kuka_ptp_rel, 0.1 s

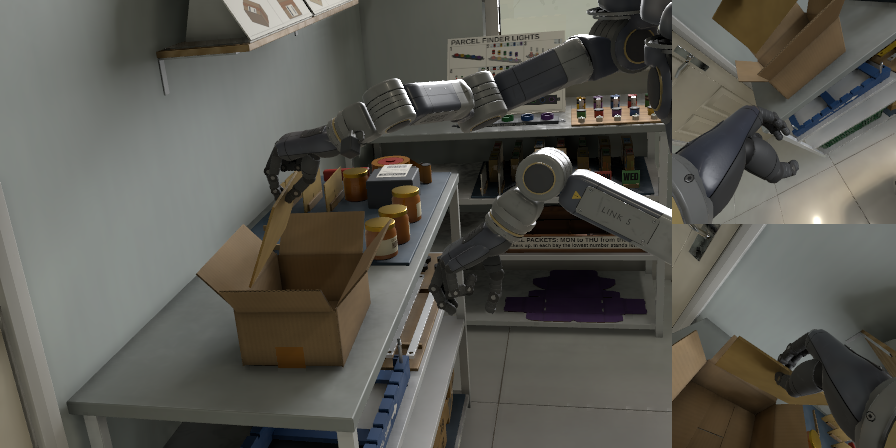R joints -21 79 -61 42 2 -78 63, 696 99 276, 40 -20 -89, 90 -9 43, 0, tips 15 39 123, 23 53 124, 6 54 124, -10 43 56, -22 41 51. L joints 91 39 -91 125 37 -79 11, 405 248 126, 0 0 -100, -98 19 0, 41, tips 15 -19 125, 24 -75 125, 6 -75 125, -10 -40 66, -21 -39 60. Torso joints 565. Base. Camera 440 1373 668, 13 -93 -33, -99 -10 -11

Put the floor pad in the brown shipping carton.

R: PTP_REL {A1 0.57, A2 -0.50, A3 0.69, A4 0.68, A5 0.41, A6 0.09, A7 0.59}
L: GRIP(41.7)
